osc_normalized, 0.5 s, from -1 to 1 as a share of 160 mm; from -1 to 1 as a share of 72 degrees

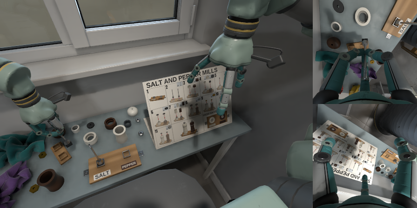R 336 -303 333, 0 0 -100, 0 100 0, 142, tips 0 -82 147, 71 41 147, -71 41 147. L 513 201 148, -6 -6 -100, -63 -77 8, 0, tips 0 9 146, 7 -4 146, -7 -4 146. Base. Head -21 44. Camera 102 -30 585, 67 -26 -70, -36 -93 0

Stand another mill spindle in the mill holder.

[0.000, -0.003, -0.001, 0.000, 0.000, 0.000, -1.00, 0.000, 0.000, 0.000, 0.000, 0.000, 0.000, 0.000, 0.000, 0.000, -0.362, -0.664, 0.094, -0.083, 0.055, -0.138, 1.00, 0.000, 0.000, 0.000, 0.000, 0.000, 0.000, 0.000, 0.000, 0.000, 0.000, 0.000, 0.000, 0.000, 0.000]
